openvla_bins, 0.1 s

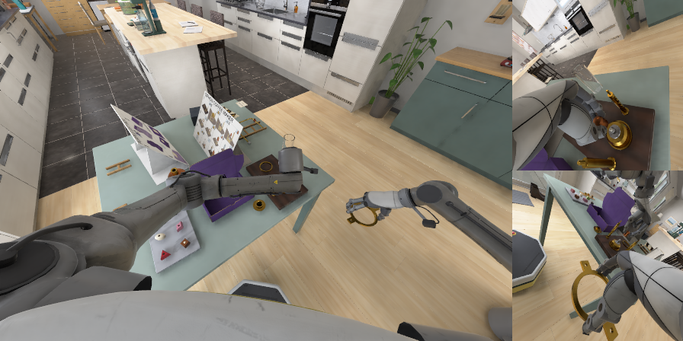R 434 175 685, 0 63 78, -92 -31 25, 97, tips 9 -5 134, 26 108 136, 8 109 136, -11 47 60. L 142 17 765, 0 64 77, -16 76 -63, 14, tips 16 -34 134, 26 -64 135, 7 -64 135, -11 -46 60. Base. Camera 737, 0 -63 -78

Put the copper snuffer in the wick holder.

128 128 128 128 128 128 203 128 128 128 128 128 128 128 128 128 128 128 128 128 129 128 128 128 128 0 128 128 128 128 128 128 128 128 128 128 128 128 128 128 128
